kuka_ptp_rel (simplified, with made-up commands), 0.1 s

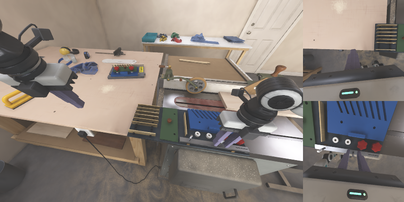R joints 77 73 -76 133 89 -94 68, 329 -283 968, 0 1 -100, -16 -99 -1, 30. L joints 97 64 -69 127 93 -102 63, 408 260 1113, 31 0 -95, 0 -100 0, 0. Torso joints 401. Base. Head 0 44. Camera 152 0 1374, 72 0 -69, 0 -100 0

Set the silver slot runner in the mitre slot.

R: GRIP(4.0)
L: GRIP(0.4)
